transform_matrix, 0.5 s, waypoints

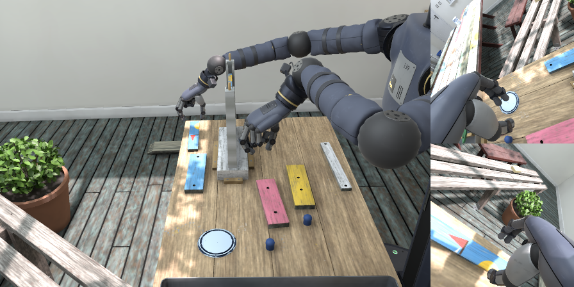R 746 -312 65, 0 0 -100, 100 7 0, 55, tips 15 12 125, 24 82 125, 6 82 125, -10 40 66, -21 40 59. L 501 170 232, 3 -1 -100, -97 -24 -2, 30, tips 15 -24 124, 24 -69 126, 6 -69 125, -9 -40 66, -21 -39 60. Base. Camera 524 1024 779, 9 -84 -53, -100 -7 -5
right matrix: -0.073 0.997 -0.001 0.746 0.997 0.073 0.003 -0.312 0.003 0.000 -1.000 0.065; gripper: 0.055; thumb: 0.015 0.012 0.125; index: 0.024 0.082 0.125; middle: 0.006 0.082 0.125; ring: -0.010 0.040 0.066; little: -0.021 0.040 0.059
left matrix: 0.242 -0.970 0.027 0.501 -0.970 -0.243 -0.011 0.170 0.017 -0.024 -1.000 0.232; gripper: 0.030; thumb: 0.015 -0.024 0.124; index: 0.024 -0.069 0.126; middle: 0.006 -0.069 0.125; ring: -0.009 -0.040 0.066; little: -0.021 -0.039 0.060
base: 0.000 0.000 0.000

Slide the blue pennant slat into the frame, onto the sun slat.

right matrix: -0.072 0.997 0.001 0.745 0.997 0.072 0.003 -0.313 0.002 0.001 -1.000 0.036; index: 0.024 0.082 0.126; middle: 0.006 0.082 0.124; ring: -0.010 0.040 0.067
left matrix: 0.242 -0.970 0.027 0.501 -0.970 -0.242 -0.011 0.170 0.017 -0.023 -1.000 0.232; thumb: 0.015 -0.025 0.124; ring: -0.010 -0.040 0.065; little: -0.022 -0.039 0.059
